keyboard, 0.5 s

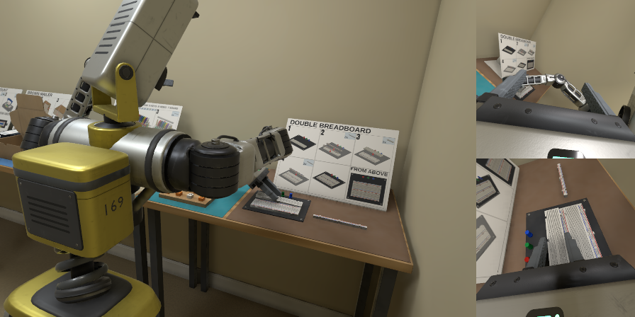R 154 440 969, 73 61 -29, -37 0 -93, 34. L -223 42 939, 100 7 -7, -3 -42 -91, 110. Base. Camera 473, 1 30 95, 100 -4 0

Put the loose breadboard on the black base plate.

R> f3 s1 k1 l2 x10
